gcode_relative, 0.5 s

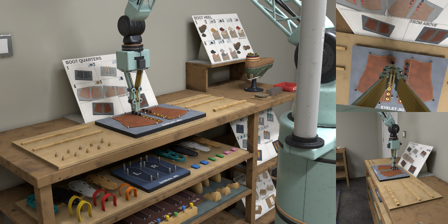R 837 24 69, 0 0 -100, -1 -100 0, 0. Camera -433 1061 477, 69 -67 -26, -70 -71 -2

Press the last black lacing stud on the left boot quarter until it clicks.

G91 G1 X15.9 Y0.1 Z-17.2 A0.0 B0.0 C0.0 S0.1
